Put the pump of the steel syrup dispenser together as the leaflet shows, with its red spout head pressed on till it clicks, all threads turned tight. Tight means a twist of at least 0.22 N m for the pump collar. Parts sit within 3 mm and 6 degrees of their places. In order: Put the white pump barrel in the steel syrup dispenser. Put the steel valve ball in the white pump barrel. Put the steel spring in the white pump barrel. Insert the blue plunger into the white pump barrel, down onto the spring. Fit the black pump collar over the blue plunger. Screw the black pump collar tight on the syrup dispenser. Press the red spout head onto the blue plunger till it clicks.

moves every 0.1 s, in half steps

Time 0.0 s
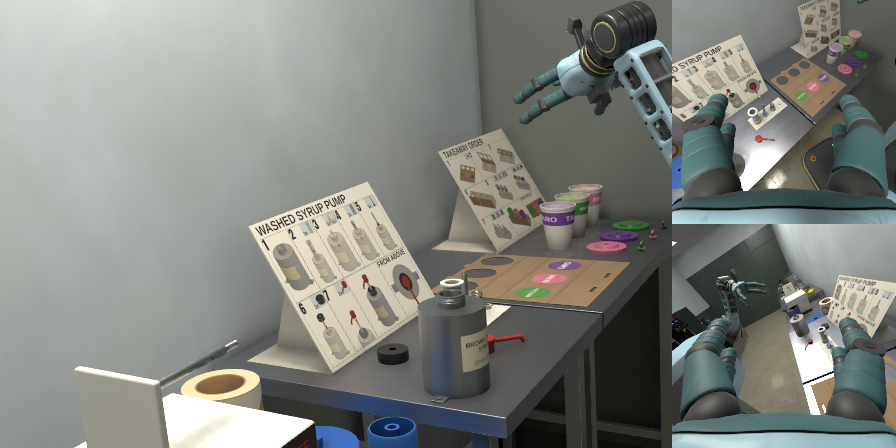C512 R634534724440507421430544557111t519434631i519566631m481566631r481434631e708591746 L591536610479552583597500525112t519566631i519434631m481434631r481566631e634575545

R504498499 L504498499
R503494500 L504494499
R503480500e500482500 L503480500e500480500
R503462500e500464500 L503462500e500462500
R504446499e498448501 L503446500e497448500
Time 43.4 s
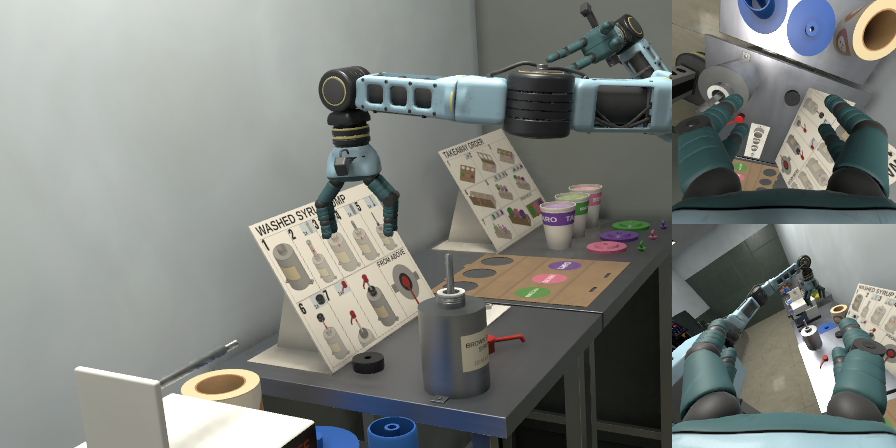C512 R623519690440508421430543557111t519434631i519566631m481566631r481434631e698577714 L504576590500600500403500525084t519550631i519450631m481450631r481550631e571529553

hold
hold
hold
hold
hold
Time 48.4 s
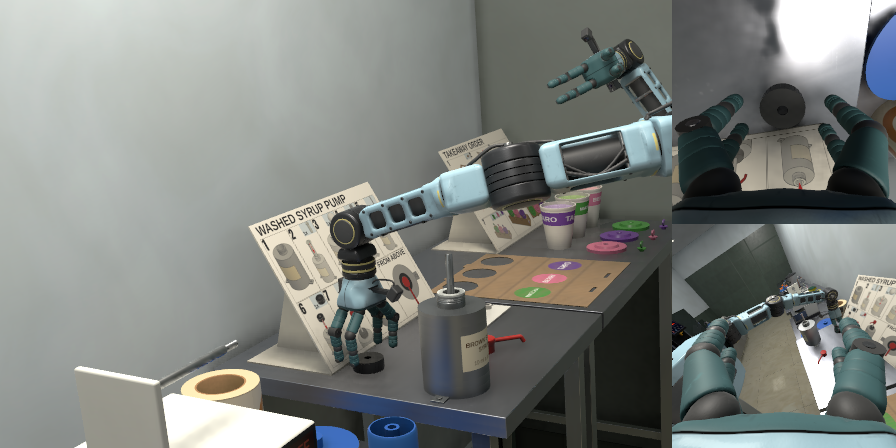C512 R623532691440507421430544557111t519434631i519566631m481566631r481434631e698589713 L503637616500600500430500429084t519550631i519450631m481450631r481550631e566559578

L506522501t500488500i500513500m500513500r500488500
L506526501t500488500i500513500m500513500
L506522501t500488500i500513500m500512500r500489500
L504514499t500488500i500512500m500512500r500488500
Lt500490500i500511500m500511500r500488500
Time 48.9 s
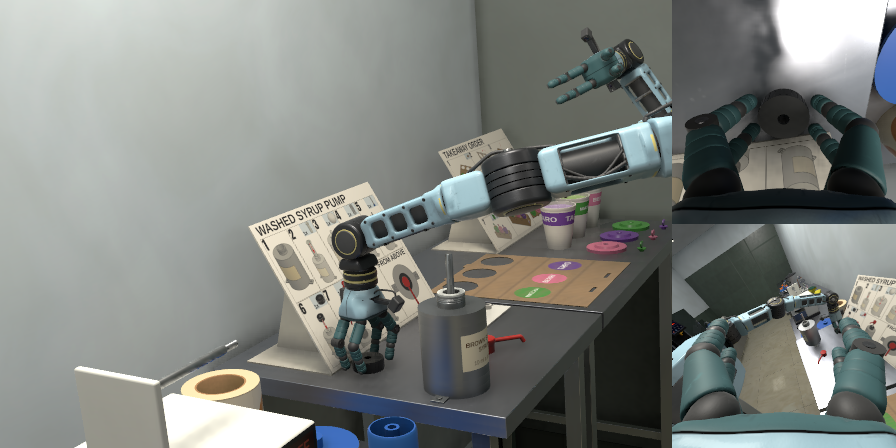C512 R623532691440507421430544557111t519434631i519566631m481566631r481434631e698589713 L503641616500600500430500429055t519535631i519464631m481464631r481537631e567562580

Lt500496499i500506499m500506499r500494499
Lt500497500i500503500m500504500r500496500
Lt500495499i500506499m500507499r500493499
L504496499t500488497i500515497m500515496r500484496
L504486499t500484495i500523493m500524493r500476493
L504472499498496501500i500523493
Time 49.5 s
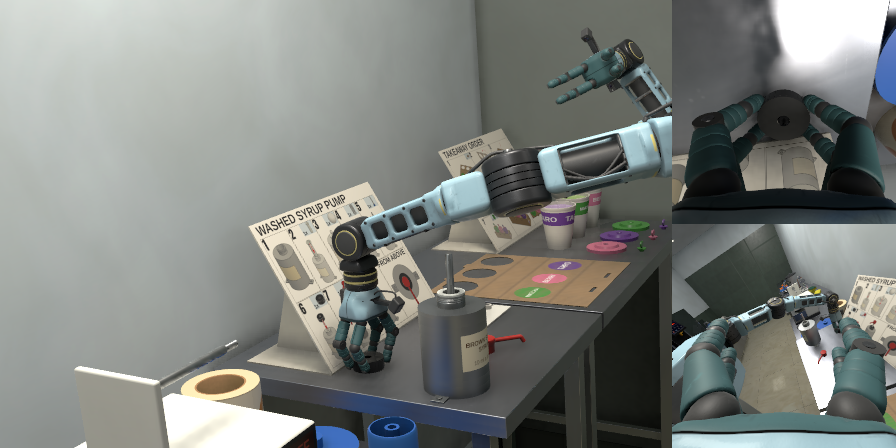C512 R623532691440507421430544557111t519434631i519566631m481566631r481434631e698589713 L503642616500600500430500429039t519527630i519472631m481472631r481528631e567562579

L506452495500488500500
L511432492500478500500t500487497r500479493
L517416485500468500500e496450454
L523408481500460500500e498446447
L530406476500456500500
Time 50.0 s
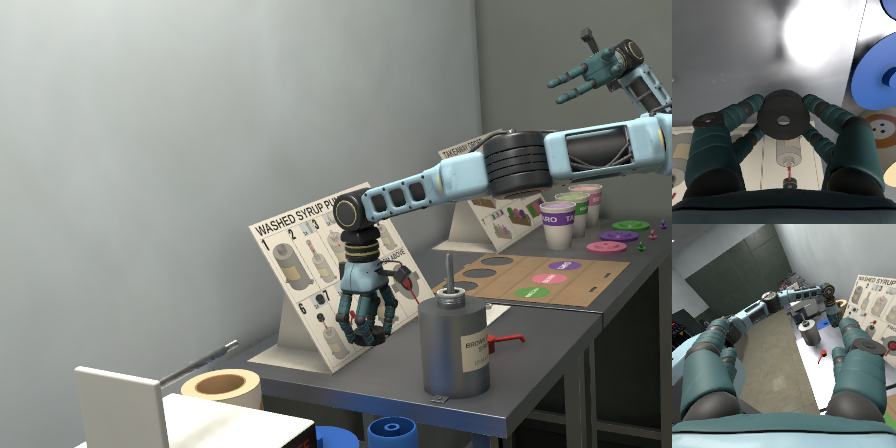C512 R623532691440507420430544557111t519434631i519566631m481566631r481434631e698589713 L505627614499600500444500417038t519526630i519473631m481472631r481527631e566552570

L534408472499456498500
L536410468500456497500
L540412466500456497500
L543412464502456499500
L543414461500456500500
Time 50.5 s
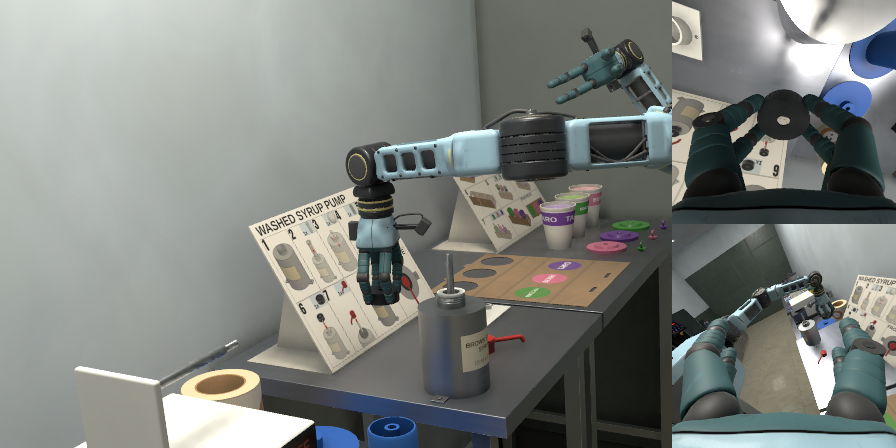C512 R623532691440507420430544557111t519434631i519566631m481566631r481434631e698589713 L512609608500600500472500404038t519526630i519473631m481472631r481527631e569545554

L545416460499456498500
L547418459499456498500
L548422457499456498500
L551424455499456498500
L550432456500460497500
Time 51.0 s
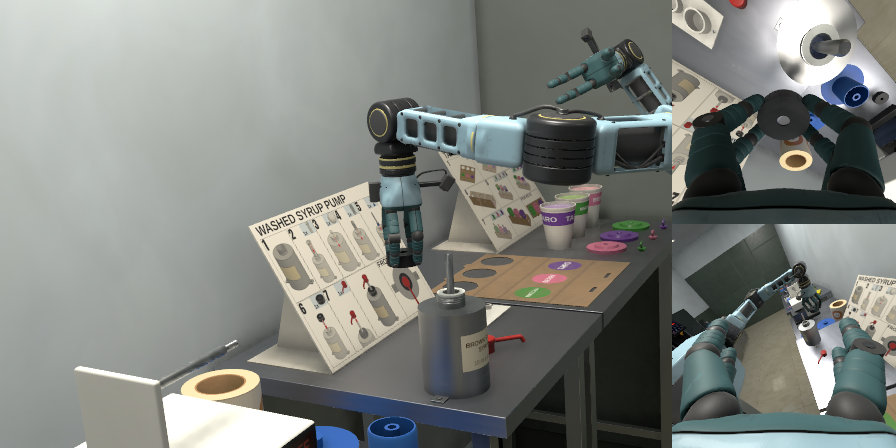C512 R623532691440507420430544557111t519434631i519566631m481566631r481434631e698589713 L523589598499600500509500400038t519526630i519473631m481472631r481527631e575544541

L547444459500464497500
L535468470499476498500
L521488482499488498500
hold
L506500498
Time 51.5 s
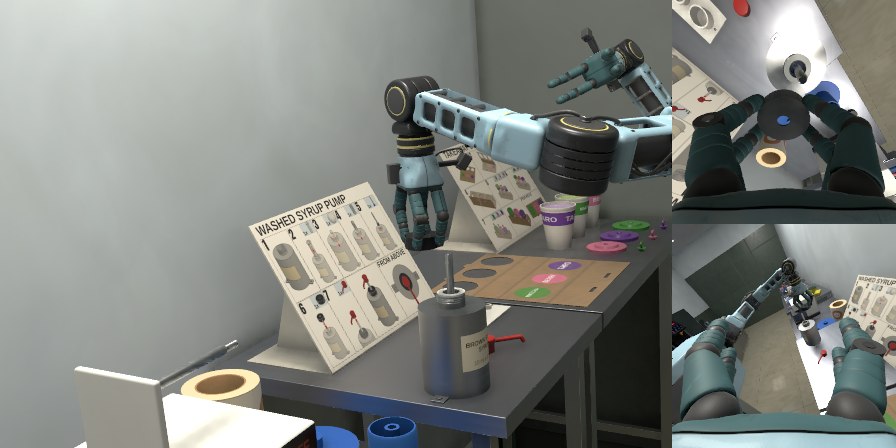C512 R623532691440507420430544557111t519434631i519566631m481566631r481434631e698589713 L529582591499600500526500403038t519526630i519473631m481472631r481527631e579546536

hold
hold
hold
L512500496
L524502492
L537504490
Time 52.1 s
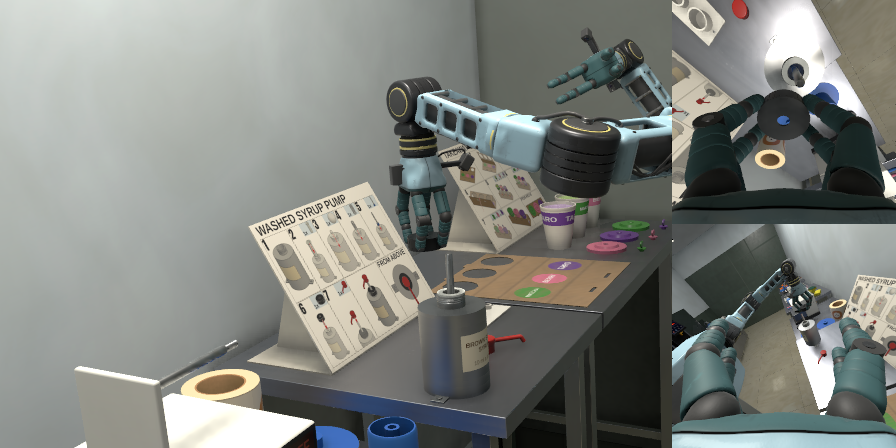C512 R623532691440507421430544557111t519434631i519566631m481566631r481434631e698589713 L531583591500600500526500403038t519526630i519473631m481472631r481527631e580547534

L545504487
L543504488
L537502490
L524502495
L513502498
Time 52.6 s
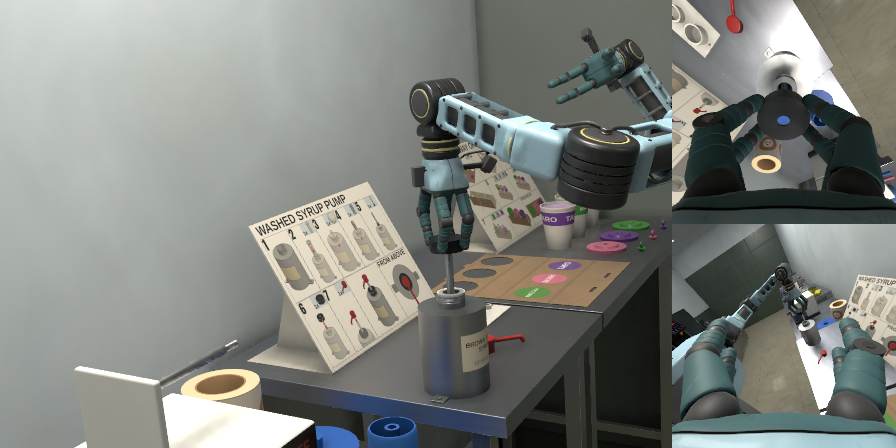C512 R623532691440507420430544557111t519434631i519566631m481566631r481434631e698589713 L539584589500600500526500403038t519526630i519473631m481472631r481527631e584550529

L504512499
L503526500
L502544499
L502556499
L502560499
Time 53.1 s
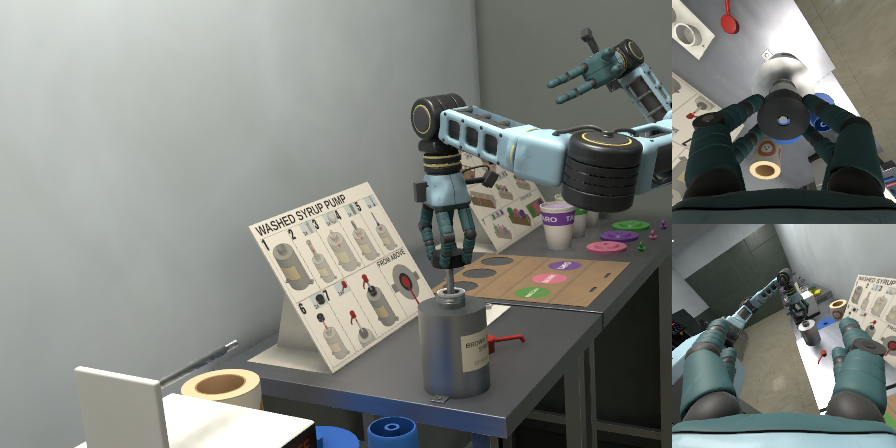C512 R623532691440507421430544557111t519434631i519566631m481566631r481434631e698589713 L539590588500600500526500403038t519526630i519473631m481472631r481527631e585551528

L502556499
L502544499t499487497i501523493m501523493r501479493e504510499
L503534500e503508500
L503526500e501506502
L503520500e500502500
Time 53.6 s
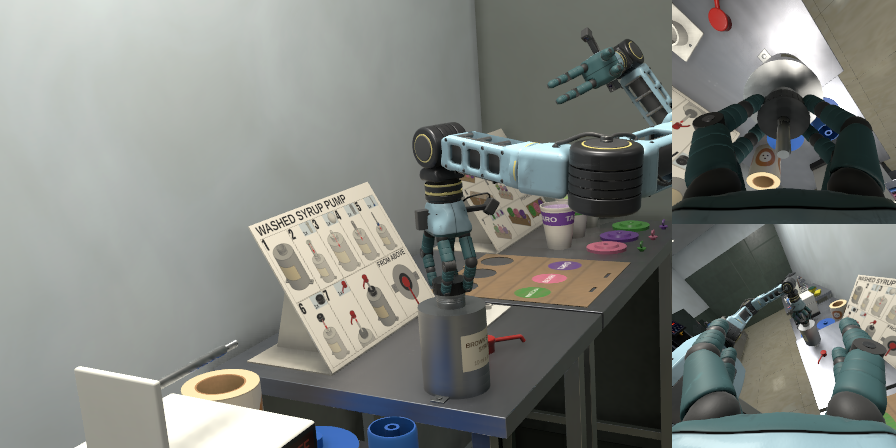C512 R623532691440507421430544557111t519434631i519566631m481566631r481434631e698589713 L539602588500600500526500403038t519526630i519473631m481472631r481527631e585553528

L504512499e502502499
L504504499500506500500e500502500
L503500498500544500500i501522493m501522493r501479494
L503500498500586500500i501522493m501522493r501480494
L503500498498616501500t500488497i501521493m501522493r501480494
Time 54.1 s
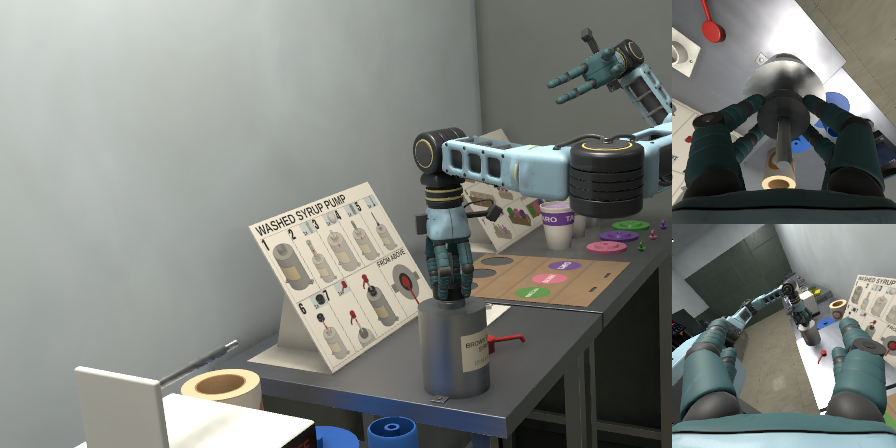C512 R623532691440507421430544557111t519434631i519566631m481566631r481434631e698589713 L539603588500600501503501400038t519526630i519473631m481472631r481527631e586553527

L503500498498628501500i501521493m501521493r501480494
L503500498498630501500i501521493m501521493r501480494
L503500498499630498500t499488497i501521493m501521493r501480494
L503500498499628498500i501521493m501521493r501480493
L503500498498628501500i501521493m501521493r501479493
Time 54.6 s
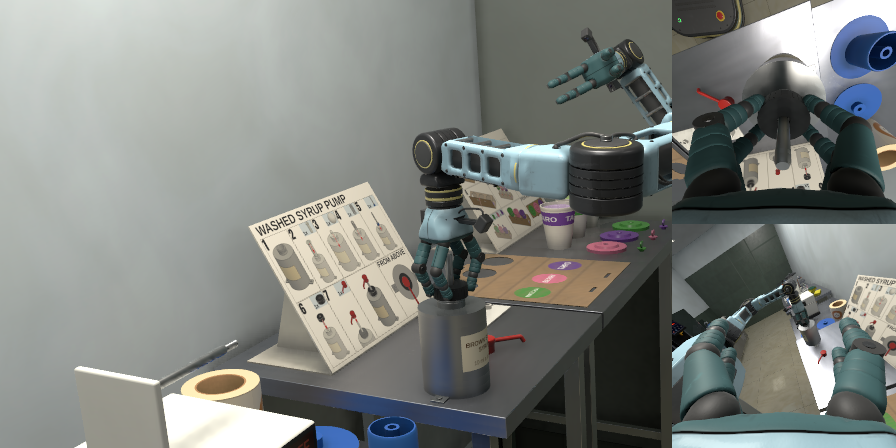C512 R623532691440507421430544557111t519434631i519566631m481566631r481434631e698589713 L539603588500600500424500436037t519526630i519473630m481472630r481527631e585552527

L503500498498628501500i501522493m501522493r501479493
L503500498500630500500t499487497i501522493m501522493r501478493
Re499500498 L503500498500630500500i501522493m501522493r501478493e498506501
L503500498500630500500i501522493m501522493r501478493
L504500499500628500500i501522493m501522493r501478493
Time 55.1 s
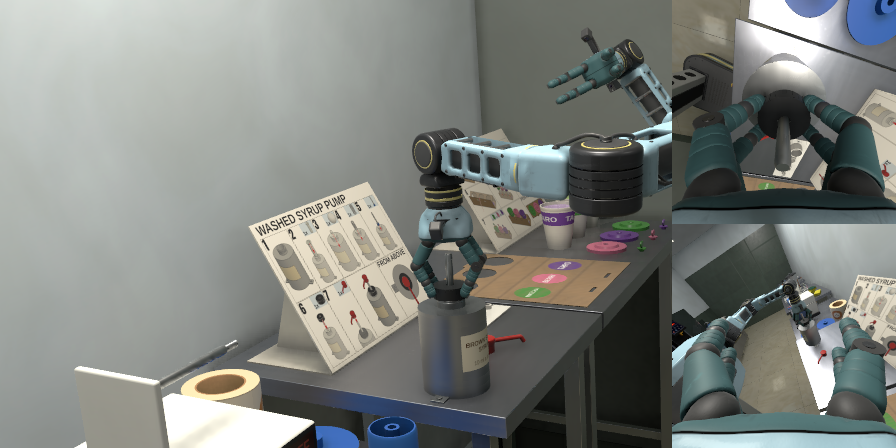C512 R623532691440507421430544557111t519434631i519566631m481566631r481434631e697589713 L539603588500600500408500539038t518527631i519473630m481473630r481527631e585553527

L504500499500628500500i501522493m501522493r501478493
L504500499500628500500i501521493m501521493r501478493
L504500499501630502500i501521493m501521493r501478493
L504500499501630502500i501521493m501521493r501478493
L503500498500630500500i501521493m501521493r501478493
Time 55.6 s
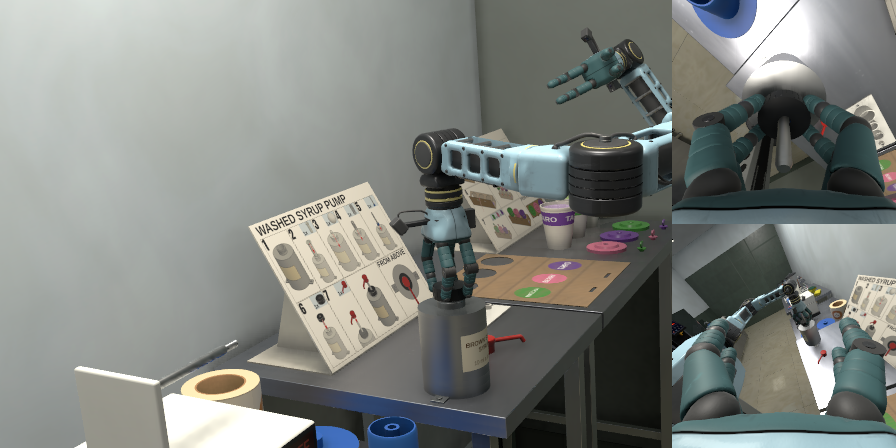C512 R623532691440507421430544557111t519434631i519566631m481566631r481434631e697589713 L539603589500600500484500599038t518527631i519473630m481473630r481527631e586553527

L503500498500628500500i501521493m501521493r501478493
L503500498500628500500i501521493m501521493r501478493
L505500496500628500500i501521493m501521493r501478493
L505498496500630500500i501521493m501521493r501478493e500504503
L505498496500630500500i501521493m501521493r501478493
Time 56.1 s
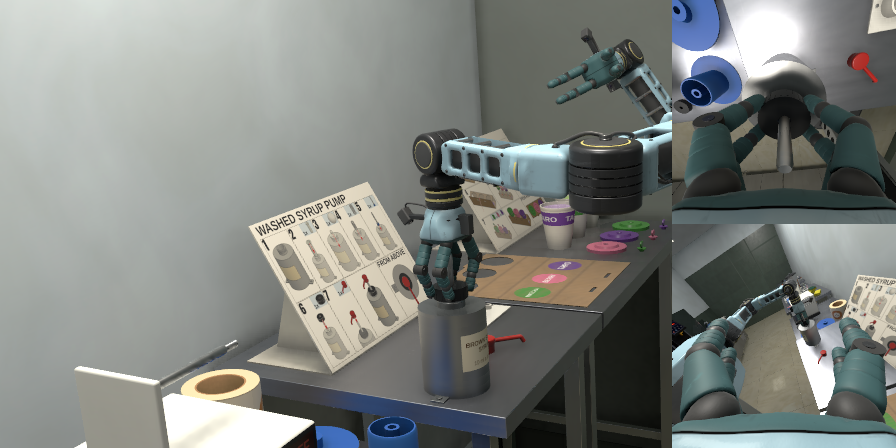C512 R623532691440507421430544557111t519434631i519566631m481566631r481434631e697589713 L539604589500600500575500567038t519527631i519473630m481473630r481527631e585552527

L505498496500628500500i501521493m501521493r501478493
L505498496500628500500i501521493m501521493r501479493
L503498498500628500500i501522493m501521494r501479494
L503498498500630500500i501522493m501521494r501479494
L503498498500622500500i501522493m501521494r501479494
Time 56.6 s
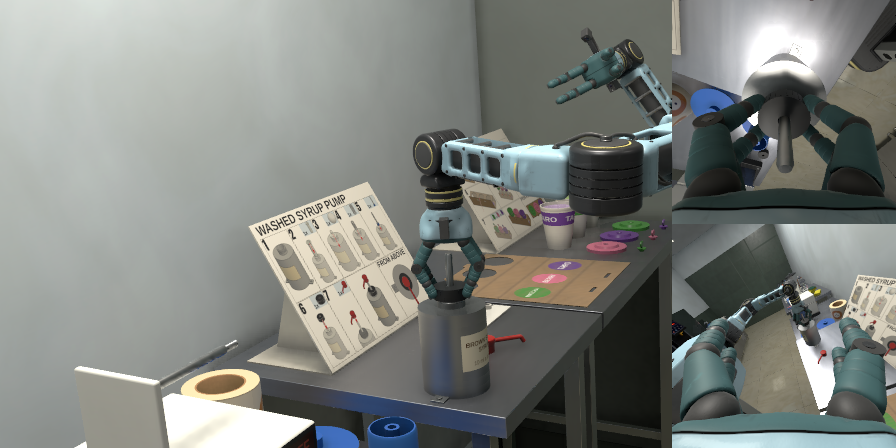C512 R623532691440507421430544557111t519434631i519566631m481566631r481434631e697589713 L539604589500600500596500473038t518527631i519473630m481473630r481527631e586553527

L503498498500584500500i501522493m501521494r501479494
L503498498500542500500i501521493m501521494r501479494
Lt500487497i501521493m501521494r501479494
Li501521493m501521494r501480494
Li501521493m501521494r501480494
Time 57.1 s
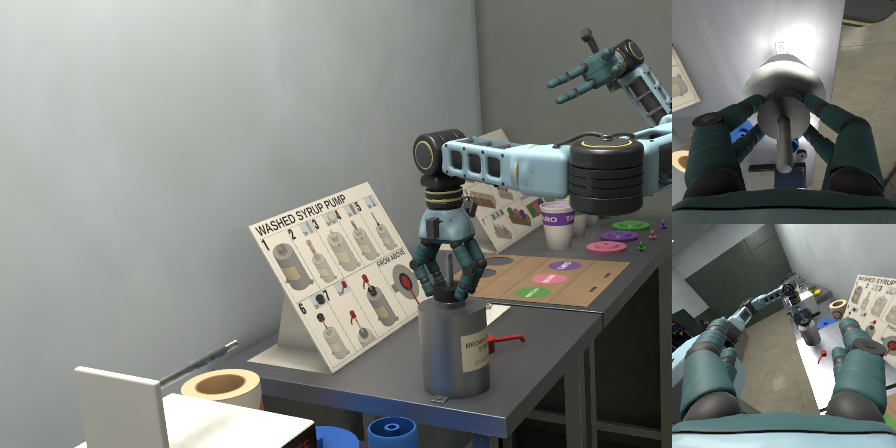C512 R623532691440507421430544557111t519434631i519566631m481566631r481434631e697589713 L539604589500600500579500439038t519526631i519473630m481472630r481527631e586552527

Lt499491498i501516496m501516496r501485496
L503498498500494500500t500497499i500506499m500505499r500495499
L503498498500488500500t500501500i500499500m500499500r500501500
L503498498500480500500t500503500i500497500m500497500r500503500
L503498498500468500500t500505500i500496500m500496500r500505500
L502498499500436500500t500508500i500494500m500494500r500507500
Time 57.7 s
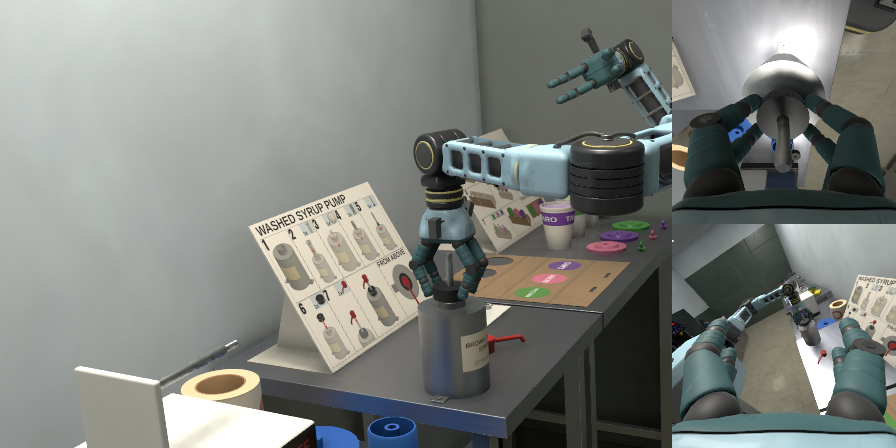C512 R623532691440507421430544557111t519434631i519566631m481566631r481434631e697589713 L539604588500600500585500448044t519529631i519469631m481469631r481530631e586552527

L503498500500404500500i500493500
L503498500500384500500t500503500i500495500m500497500r500503500
L503498500500378500500i500499500
L503498500500376500500
L503498500500374500500
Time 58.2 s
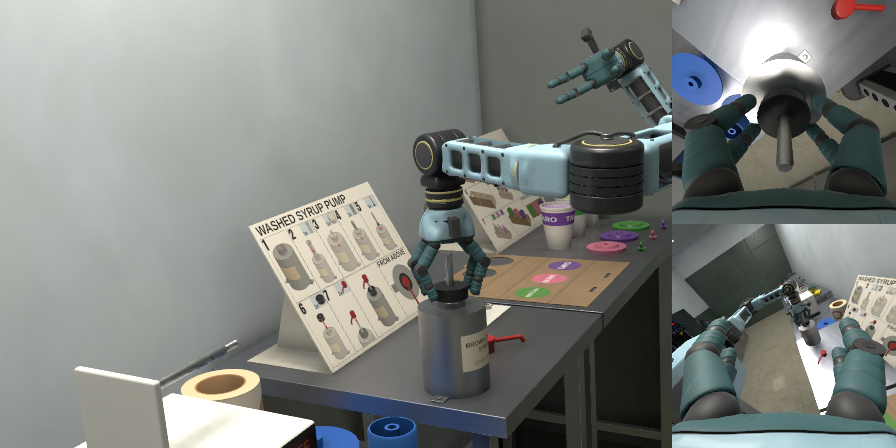C512 R623532691440507421430544557111t519434631i519566631m481566631r481434631e697589713 L539604588500600500596500529055t519535631i519464631m481465631r481535631e586552527

L503498500500374500500
L503498500500374500500
L503498500500376500500
L503498500500376500500
L504500499500376500500
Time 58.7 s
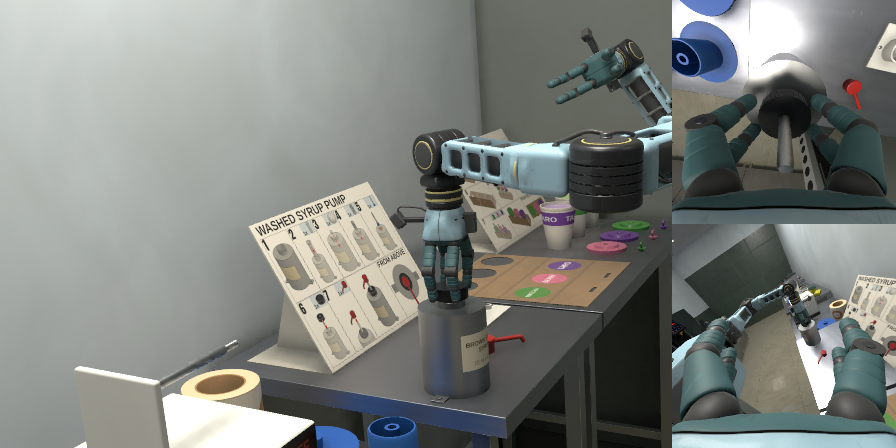C512 R623532691440507421430544557111t519434631i519566631m481566631r481434631e697589713 L539604588500600500529500596055t519535631i519464631m481465631r481535631e586552527

L504498499498374501500
L504498499498374501500
L503498500500374500500e497506502
L503498500500376500500
L503498500500376500500
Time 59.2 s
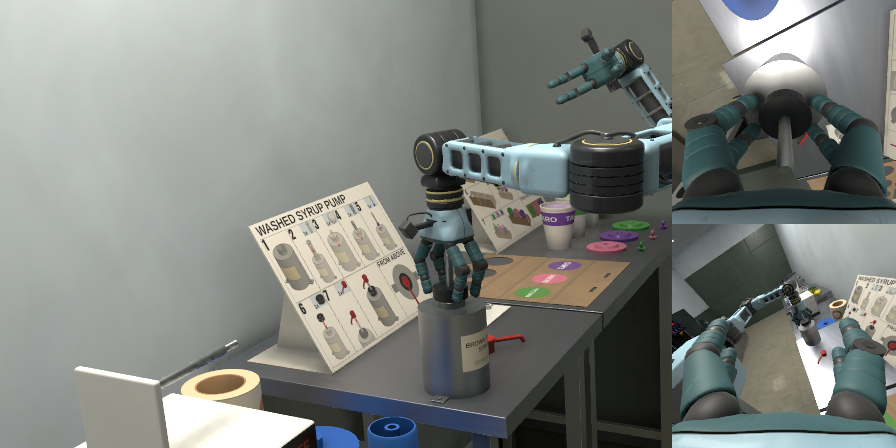C512 R623532691440507421430544557111t519434631i519566631m481566631r481434631e697590713 L539604588500600500436500577055t519535631i519464631m481465631r481535631e586552527

L503498500500376500500
L503498500500374500500
L503498500500374500500
L503498500500374500500
L503498500500374500500
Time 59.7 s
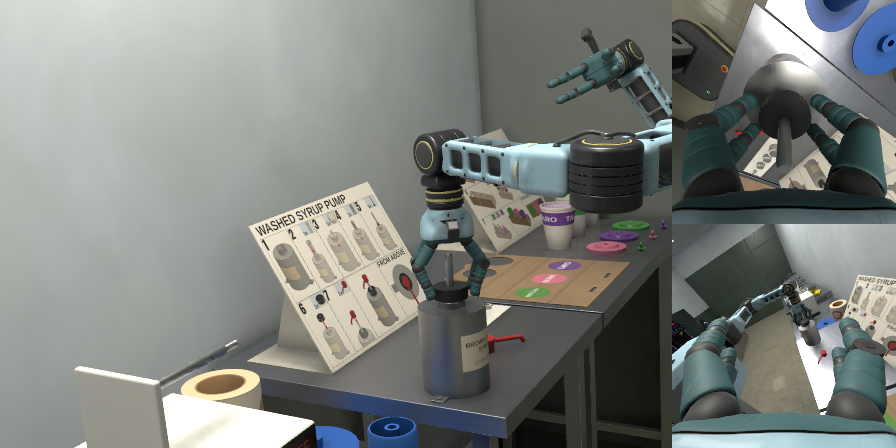C512 R623532691440507421430544557111t519434631i519566631m481566631r481434631e697590713 L539604588500600500400500500055t519535631i519464631m481465631r481535631e586552527

L503498500500376500500
L503498500500376500500
L503498500500376500500
L503500500500374500500
L503500500500374500500
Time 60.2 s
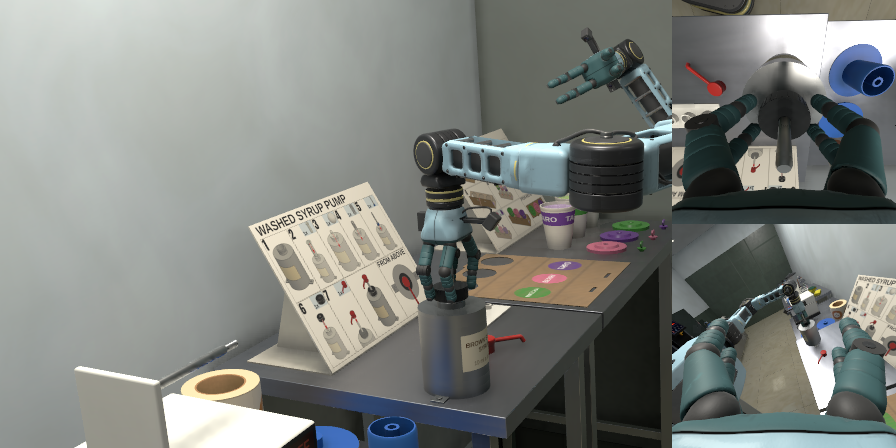C512 R623532691440507421430544557111t519434631i519566631m481566631r481434631e697590713 L539604589500600500444500417055t519535631i519464631m481465631r481535631e586551527

L503498500500374500500
L503498500500382500500
L504498499500418500500
hold
hold
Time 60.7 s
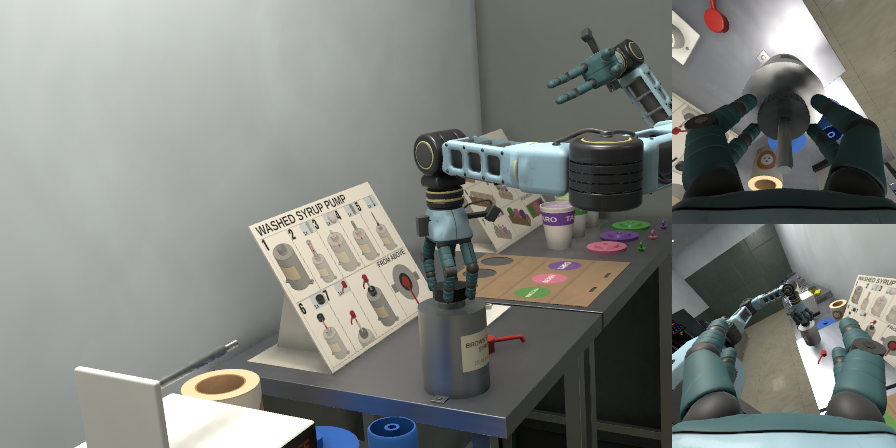C512 R623532691440507421430544557111t519434631i519566631m481566631r481434631e697590713 L539604589500600500524500403055t519535631i519464631m481465631r481535631e586551527

hold
hold
L502498499500504500500t500495500i500505500m500505500r500495500
L502498499500510500500
L503498500500518500500t500495500i500505500r500495500
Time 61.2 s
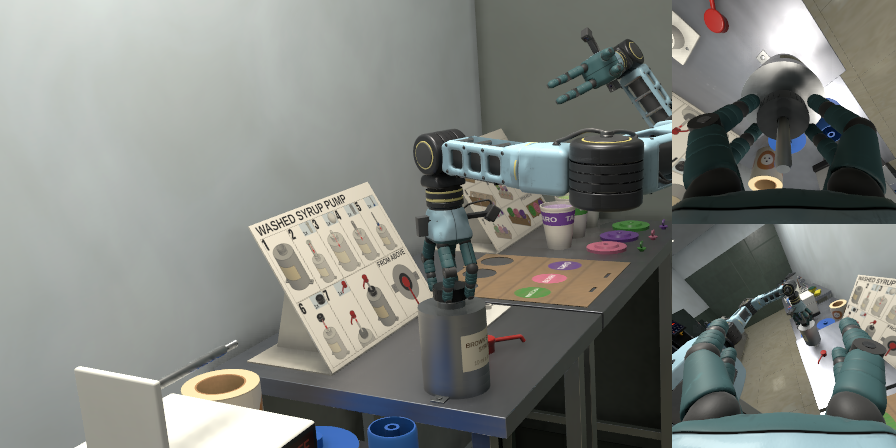C512 R623532691440507421430544557111t519434631i519566631m481566631r481434631e697590713 L539604588500600500522500403047t519531631i519468631m481468631r481531631e586551527

L503498500500532500500t500495500i500505500m500505500r500495500
L503498500500564500500i500505500
L503498500500596500500t500499500i500501500m500502500r500498500
L503498500500616500500t500495499i500509498m500510498r500490498
L503500500501624502500t500489497i500518495m500519495r500481495
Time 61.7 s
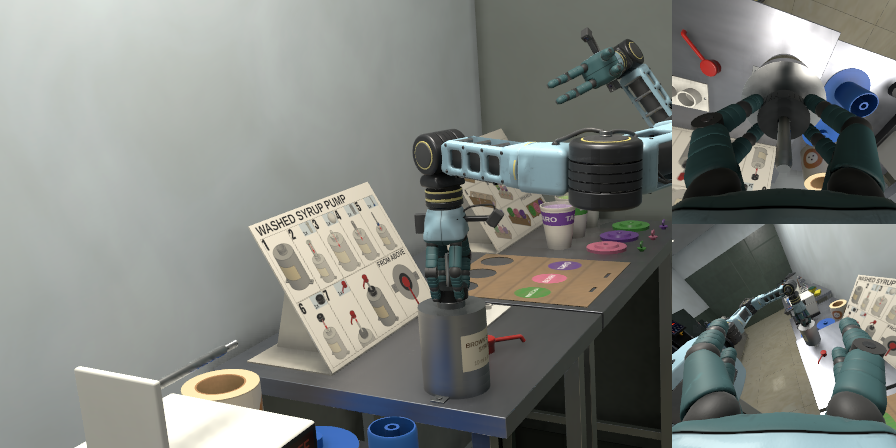C512 R623532691440507421430544557111t519434631i519566631m481566631r481434631e697590713 L539604588500600500461500408040t519528631i519472631m481471631r481529631e585551528

L503500500501626502500t500486496i500522494m500523494r500476493
L504498499500628500500m500522494
L504498499498628501500
L504498499498628501500
L504498499500626500500
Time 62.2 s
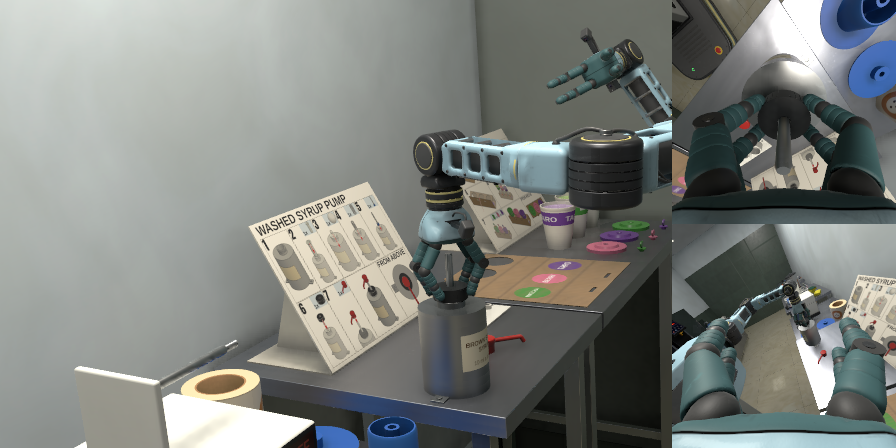C512 R623532691440507421430544557111t519434631i519566631m481566631r481434631e697590713 L539604588500600500402500483037t519526630i519473630m481473631r481528631e586551527

L504498499500626500500
L506498501500628500500
L506498501500628500500
L506498501500628500500
L506498501500626500500
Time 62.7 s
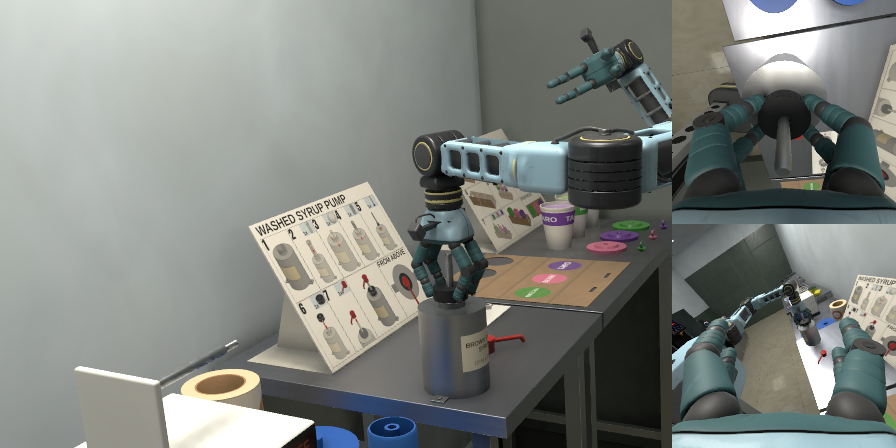C512 R623532691440507421430544557111t519434631i519566631m481566631r481434631e697590713 L539604588500600500432500573037t520526630i519473630m481473631r481528631e585550527

L506498501501626502500
L506498501501626502500
L506498501500628500500
L506498501500628500500e497508502
L506498501500628500500
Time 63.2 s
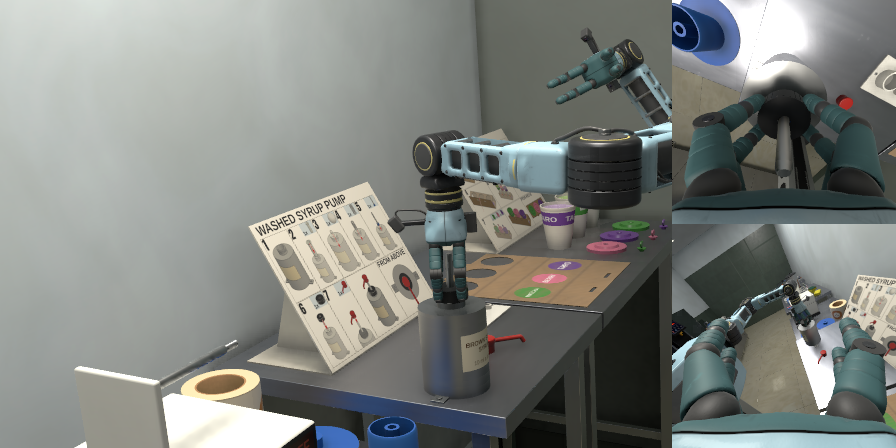C512 R623532691440507421430544557111t519434631i519566631m481566631r481434631e697590713 L539604589500600500524500597037t520526630i519473630m481473631r481528631e585550527

L506498501500628500500
L504498499500626500500
L504498499500626500500
L504498499500626500500
L504498499500628500500
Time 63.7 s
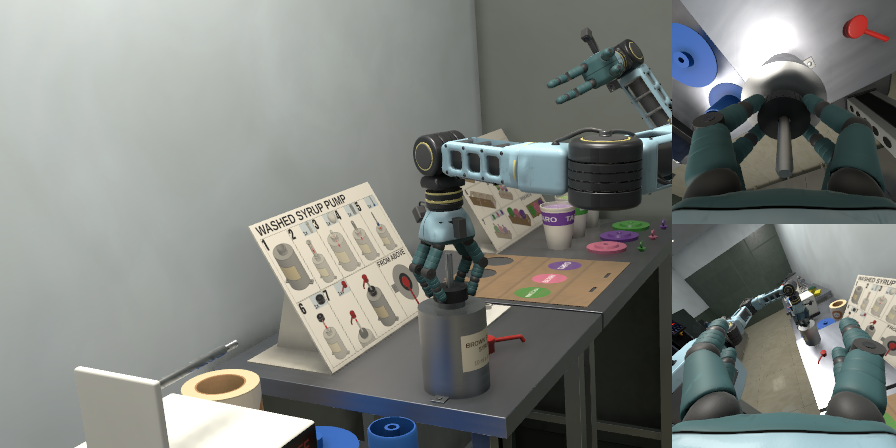C512 R623532691440507421430544557111t519434631i519566631m481566631r481434631e697590714 L539604589500600500594500533037t520526630i519473630m481472631r481527631e585551528

L504498499500628500500
L504498499500628500500
L504498499500626500500
L504498499500620500500
L504498499500582500500
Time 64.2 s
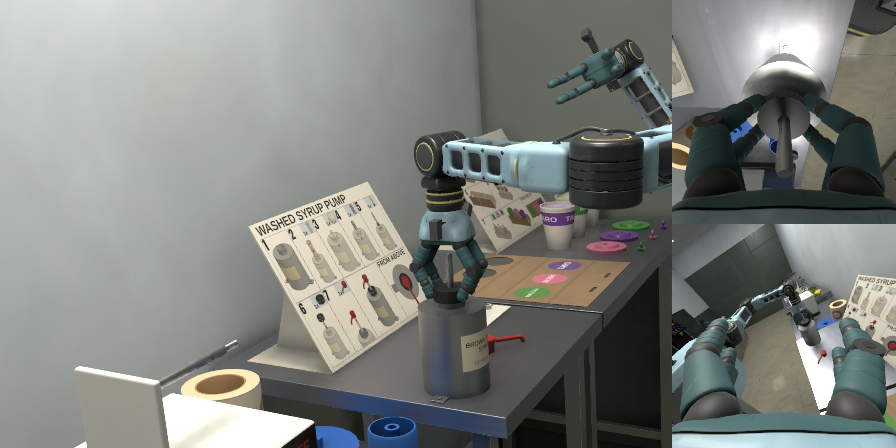C512 R623532691440507421430544557111t519434631i519566631m481566631r481434631e696590714 L539604589499600500581500442037t520526630i519473631m481472631r481527631e586551527

L504498499500542500500
hold
hold
hold
L504498499500494500500t499491498i501516496m501516496r501483495
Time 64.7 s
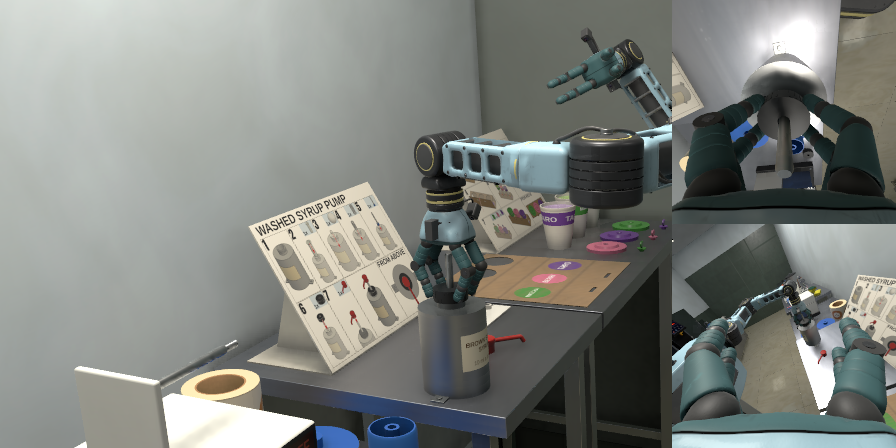C512 R623532691440507421430544557111t519434631i519566631m481566631r481434631e696590714 L539604589499600500574500433037t520526630i519473631m481472631r481527631e586551527

L504498499500488500500t500497500i500505499m500506499r500494499
L504498499500480500500t500501500i500499500m500499500r500501500
L504498499500468500500t500503500i500497500m500497500r500503500
L503498500500436500500t500505500i500496500m500496500r500505500
L503498500500404500500t500507500i500494500m500495500r500507500
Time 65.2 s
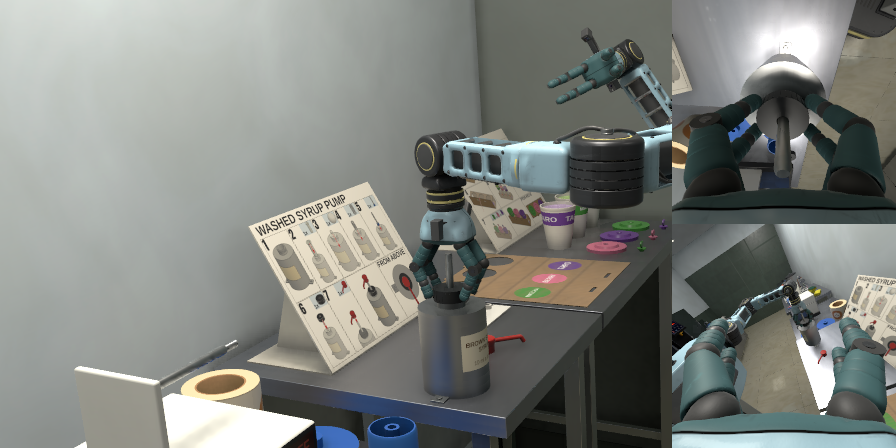C512 R623532691440507421430544557111t519434631i519566631m481566631r481434631e696590714 L539604589500600500587500450044t519529630i519469631m481468631r481530631e586550527

L502498499500382500500
L502498499500374500500r500503500
L503498500500372500500t499501501i500499500m500499500
L503498500500374500500t499501501
L503498500501374502500
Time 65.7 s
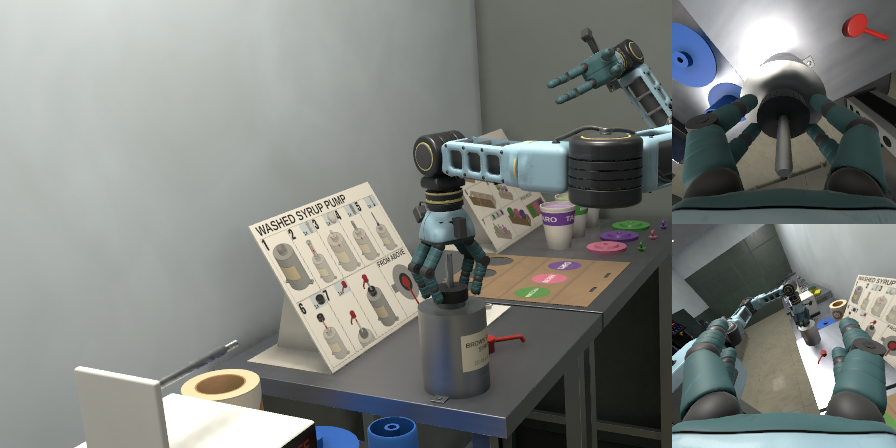C512 R623532691440507421430544557111t519434631i519566631m481566631r481434631e696590714 L539604589500600500586500551054t519535631i519465631m481465631r481535631e585550528

L503500500501374502500
L504498499501372502500
L504498499500372500500
L503498500500374500500
L503498500500374500500
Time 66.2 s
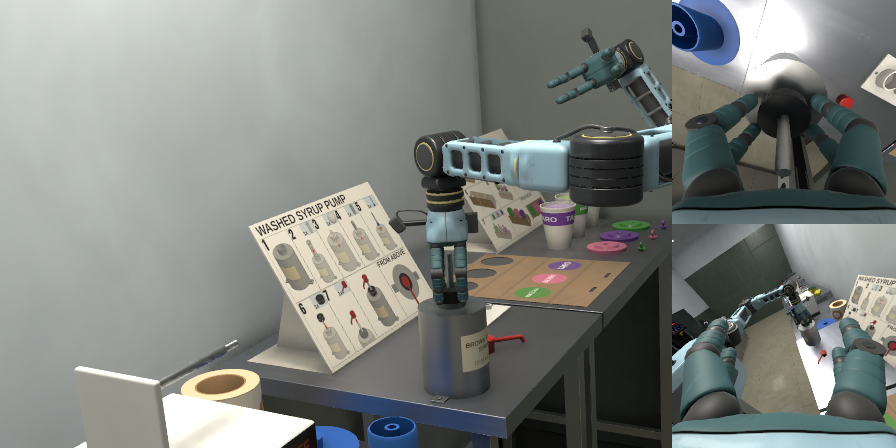C512 R623532691440507421430544557111t519434631i519566631m481566631r481434631e696590714 L539604589500600500514500599054t518535631i519465631m481465631r481535631e586550527

L503498500500374500500
L503498500500374500500
L502498499500374500500
L503498500500372500500
L503498500500372500500
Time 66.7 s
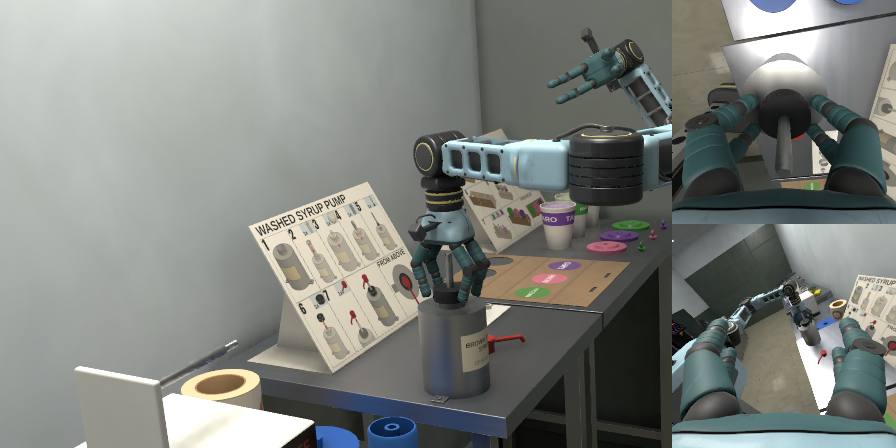C512 R623532691440507421430544557111t519434631i519566631m481566631r481434631e696590714 L539604589500600500419500558054t518535631i519465631m481465631r481535631e586550527

L504498499500374500500
L504498499500374500500e497506500
L503498500500374500500
L502498499500372500500
L502500499500372500500
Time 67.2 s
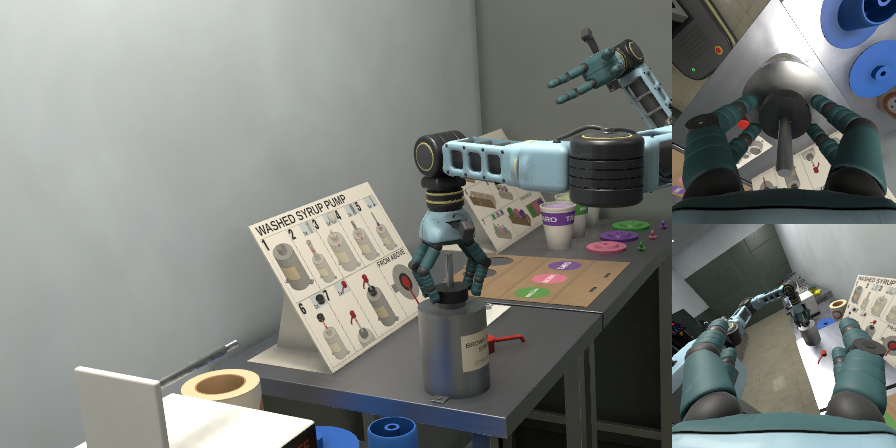C512 R623532691440507421430544557111t519434631i519566631m481566631r481434631e696590714 L539604588500600500407500464054t518535631i519465631m481465631r481535631e586550527

L503498500500374500500
L503498500500374500500
L503498500500374500500
L503498500500372500500
L503498500500374500500
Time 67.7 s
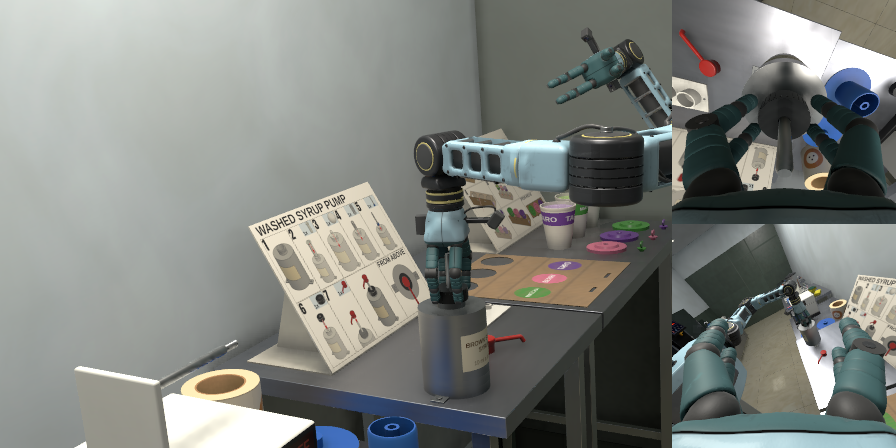C512 R623532691440507421430544557111t519434631i519566631m481566631r481434631e696590714 L539604589500600500479500402054t518535631i519465631m481465631r481535631e586550527

L503498500500380500500
L503498500500418500500
L503498500500458500500
hold
hold
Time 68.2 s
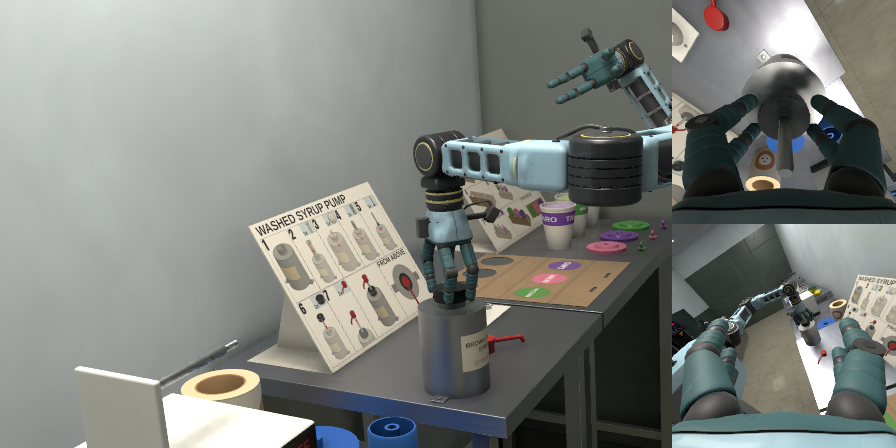C512 R623532691440507421430544557111t519434631i519566631m481566631r481434631e696590714 L539604589500600500526500403054t518535631i519465631m481465631r481535631e585550528

hold
L504498499501506502500t500495500i500505500m500505500r500495500
L504498499501512502500
L503498498500520500500t500495500i500505500m500505500r500495500
L502500499500532500500t500495500i500505500m500505500r500495500
L502500499500562500500t500499500i500501500m500501500r500499500
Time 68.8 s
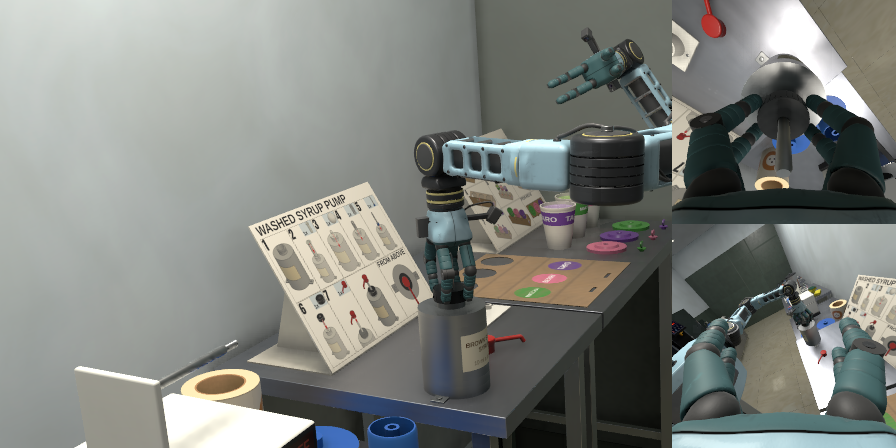C512 R623532691440507421430544557111t519434631i519566631m481566631r481434631e696590714 L539604588500600500518500402045t518530631i519470631m481469631r481530631e586550527

L503500500500594500500t500496499i500506499m500507499r500494499
L504498499500618500500t500491498i500514497m500515497r500485497
L503498500500626500500t500485496i500523494m500524493r500477493
L503498500498628501500i500521494r500477493
L504498499498626501500
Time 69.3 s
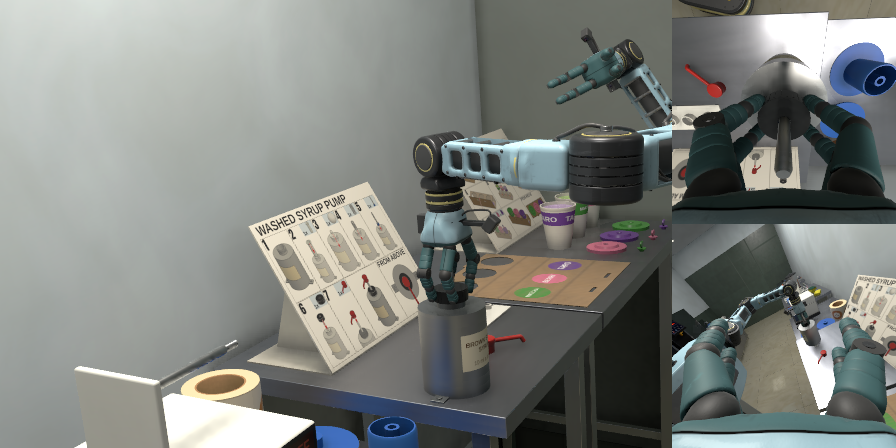C512 R623532691440507421430544557111t519434631i519566631m481566631r481434631e696590714 L539605589500600500435500424038t519527631i519473631m481472631r481528631e586550527

L504498499500626500500m500521493
L504498499500626500500
L504498499500628500500
L506498501500628500500
L506498501500628500500
